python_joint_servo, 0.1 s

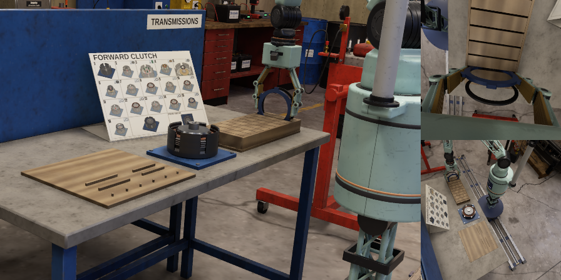R joints 27 44 132 0 4 -117, 531 -253 72, 0 0 -100, 100 0 0, 139. Torso joints 241. Camera -522 1673 535, 55 -79 -27, -81 -59 8
arm.servo_j([0.467, 0.766, 2.302, -0.005, 0.077, -2.038])
arm.gripper.move(0.139)
torso.move(0.241)

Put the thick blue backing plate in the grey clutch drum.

arm.servo_j([0.468, 0.725, 2.306, -0.004, 0.113, -2.039])
arm.gripper.move(0.130)
